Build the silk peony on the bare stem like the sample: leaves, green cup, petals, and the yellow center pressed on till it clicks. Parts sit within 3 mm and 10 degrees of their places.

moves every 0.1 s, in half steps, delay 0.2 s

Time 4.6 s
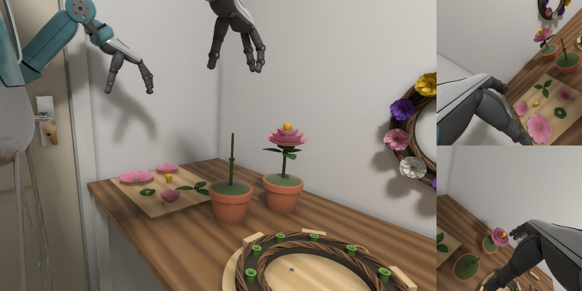C515 R508495402500600500583500556096t515488623i521606624m504606625e509441317 L437511445500600500418500443096t515512623i521394624m504394625e362508420

hold
B501496500
B502487500
B504475500
B506462500
B507452500
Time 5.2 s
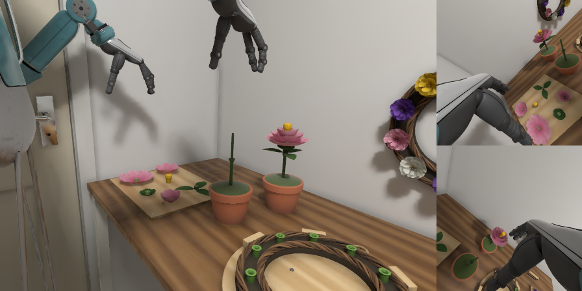C515 R511495398500600499583500556096t515488623i521606624m504606625e513441313 L441511442500600500418500443096t515512623i521394624m504394625e366508416

B508445500
B509440500
B510438500
B509439500
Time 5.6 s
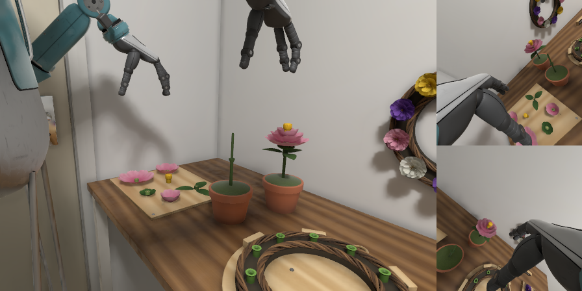C515 R528495381500600500583500556096t515488623i521606624m504606625e529441296 L457511424500600500418500443096t515512623i521394624m504394625e382508398

B509443500
B508449500
B506458500
B504469500
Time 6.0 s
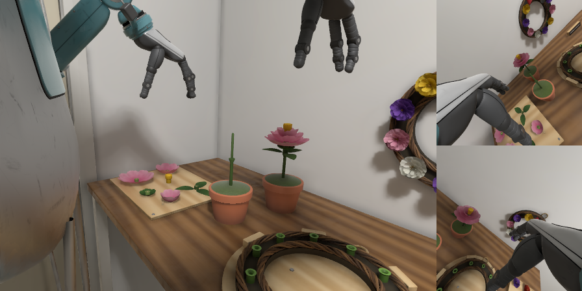C515 R546495361500600500583500556096t515488623i521606624m504606625e546441277 L475511405500600500418500443096t515512623i521394624m504394625e400508380

B503481500
hold
hold
hold
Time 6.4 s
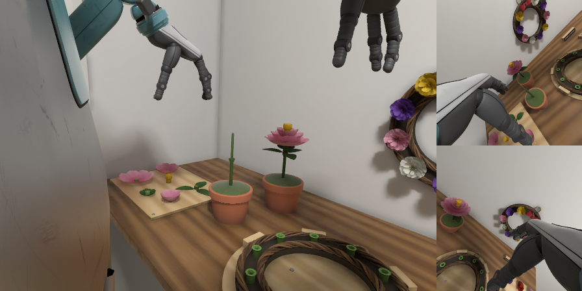C515 R552495354500600500583500556096t515488623i521606624m504606625e552441270 L482511397500600500418500443096t515512623i521394624m504394625e406508373

hold
hold
hold
hold
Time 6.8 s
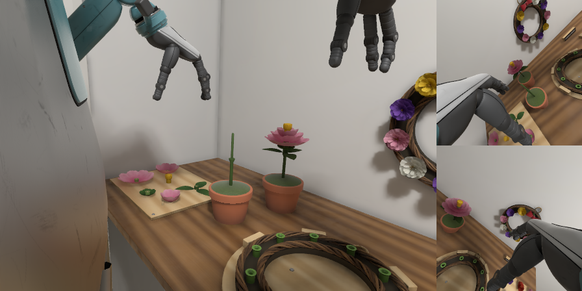C515 R551495355500600500583500556096t515488623i521606624m504606625e552441271 L481511398500600500418500443096t515512623i521394624m504394625e406508373

hold
hold
hold
R500504500e500516502 L500504500
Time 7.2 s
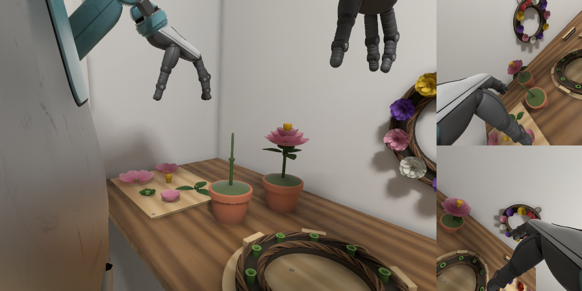C515 R552495355500600500583500556096t515488623i521606624m504606625e552441270 L481511398500600500418500443096t515512623i521394624m504394625e406508373

R500516500e502550500 L500516500e496512506
R500534500e502582500 L500532500e493524511
R502546500e500596502 L500546500e491536509
R502556500e498602502 L500554502e490542505
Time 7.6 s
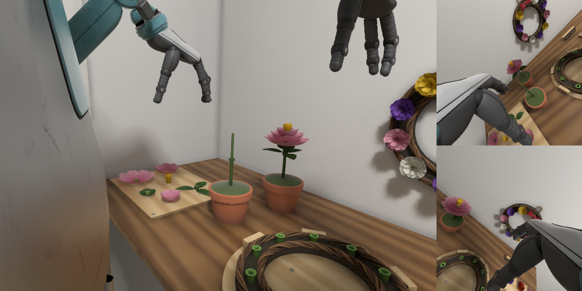C515 R552498355500600500583500556096t515488623i521606624m504606625e553450270 L481514398500600500418500443096t515512623i521394624m504394625e405510374

R500556502e496596504 L500554502e490542503
R498548502e496582504 L500548500e494540506
R498544500e498574504 L500546500e497540508
R500544500e498574504 L500544500e497540508
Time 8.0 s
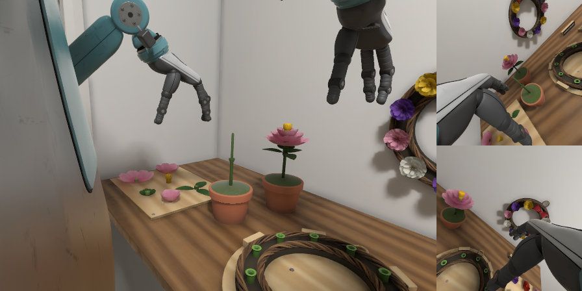C515 R552510355500600500583500556096t515488623i521606624m504606625e552470271 L481526398500600500418500443096t515512623i521394624m504394625e403519375

R500546500e496576506 L500544500e497540508
R500544500e496576506 L500542500e499540508
R500542500e495578508 L500542500e497540510
R500534500e493578511 L500536500e499538514
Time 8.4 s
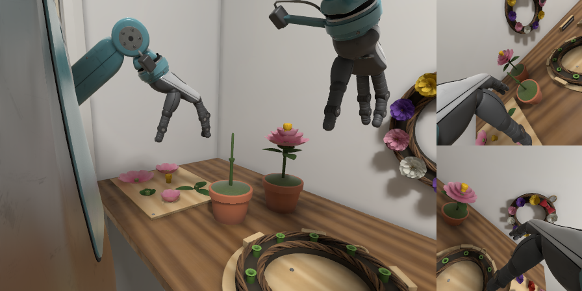C515 R552518355500600500583500556096t515488623i521606624m504606625e552482272 L481534398500600500418500443096t515512623i521394624m504394625e402526376

R500522500e489568511 L500522500e501528516
Re489542509 Le501510512
hold
R498500498
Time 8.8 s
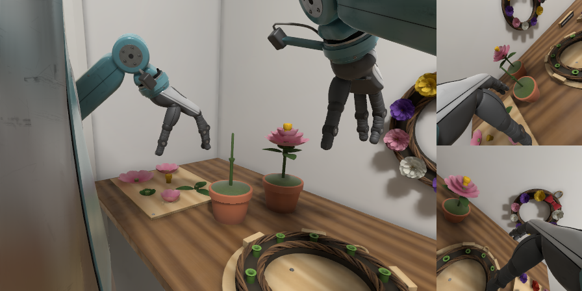C515 R552524355500600500583500556096t515488623i521606624m504606625e550498274 L481540398500600500418500443096t515512623i521394624m504394625e402533379

hold
L500502500
hold
Li499500500m500510500
Li497500500m500534493
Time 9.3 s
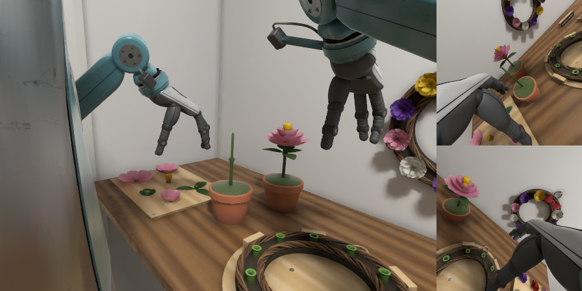C515 R552524355500600500583500556096t515488623i521606624m504606625e550500274 L481540398500600500418500443096t515512623i521394624m504394625e402533379

Li495500500m501555471
Li495500500m502550457
Lm502529460
hold
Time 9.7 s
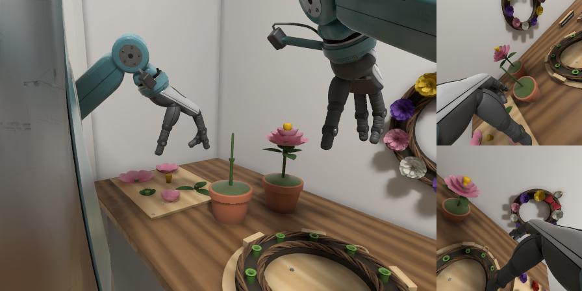C515 R552524355500600500583500556096t515488623i521606624m504606625e550500274 L481540398500600500418500443080t515512623i518395624m504439610e402533379

hold
Lm500501494
Lm500500496
L500502502t500498501i500507502
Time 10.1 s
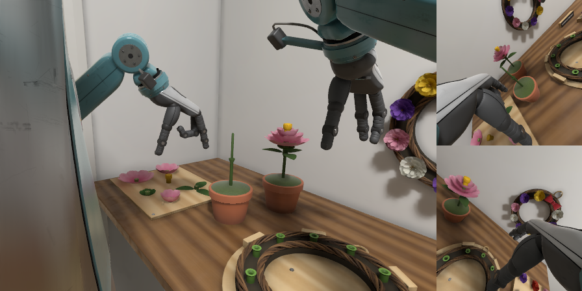C515 R552524355500600500583500556096t515488623i521606624m504606625e550500274 L481540398500600500418500443072t515512623i515395624m506456577e402533379

L501508516500494500500t500493502i500513502
L503516536500488500500t500488501i500516498
L504526558500482500500t500488501i500512495
L505536574500476500500t500490500i500510488
